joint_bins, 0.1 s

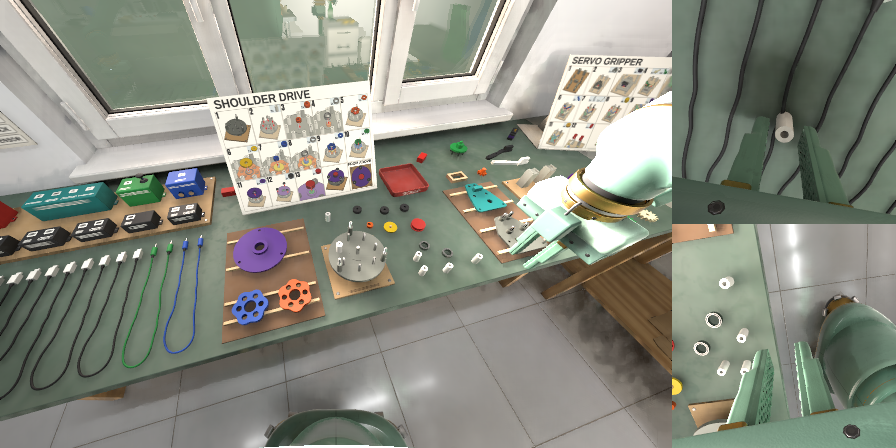R joints 113 76 -91 131 -122 115 88, 406 -316 172, -1 0 -100, -94 -34 1, 20. L joints -10 103 -29 58 -60 64 -46, 315 748 29, 0 0 -100, 35 -94 0, 26. Torso joints 189. Base. Head 0 51. Camera 212 0 495, 63 0 -78, 0 -100 0

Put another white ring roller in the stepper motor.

128 128 128 128 128 128 128 45 127 128 129 128 127 128 128 60 128 128 128 128 128 128
